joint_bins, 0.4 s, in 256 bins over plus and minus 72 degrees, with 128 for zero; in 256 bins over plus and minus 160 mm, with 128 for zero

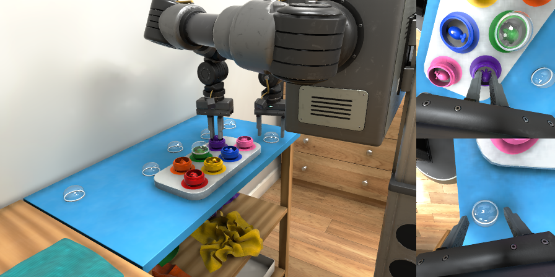R joints 95 36 -125 135 -63 -19 -102, 353 -255 28, 0 0 -100, 97 26 0, 70. L joints 95 -13 -111 82 -69 8 109, 466 -74 68, 0 0 -100, 97 24 0, 17. Torso joints 703. Base. Camera -100 757 475, 54 -75 -39, -82 -56 -6

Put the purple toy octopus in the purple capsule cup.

125 128 128 126 129 126 126 118 127 129 128 128 129 127 128 75 128 128 128 128
